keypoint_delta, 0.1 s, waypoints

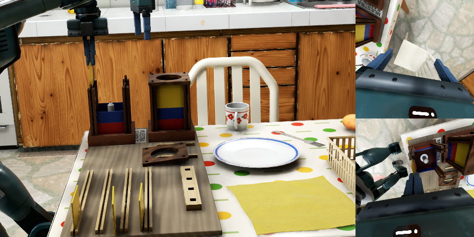R -260 289 1565, 1 100 -4, 100 -1 8, 1. L -125 253 1836, 1 100 0, -31 0 95, 110. Base. Camera 532, -1 29 96, 100 3 0

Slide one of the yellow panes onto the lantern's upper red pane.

R500502495504500506496500506 L499500500 B500500500
